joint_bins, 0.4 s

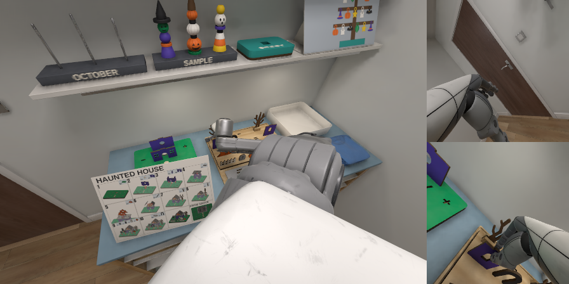R joints -18 55 -7 108 6 -64 63, 413 -639 899, -7 -21 -98, 78 -62 8, 0, tips 17 40 135, 18 60 136, 7 47 80, -11 43 71. L joints -10 52 -20 132 -7 -50 57, 520 354 1042, 46 0 -89, -89 1 -46, 104, tips 9 10 133, 25 -112 135, 6 -113 135, -11 -113 131. Torso joints 872. Base. Head -58 47. Camera 94 -68 1570, 36 -58 -73, -85 -53 0

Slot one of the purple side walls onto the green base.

126 134 134 139 135 119 127 0 131 150 116 133 107 115 128 128 124 128 128 126 128 128 128 128 128 128 128 255 128 128 128 128 128 128 128 128 128 128 128 128 128 128 128 128 128 128
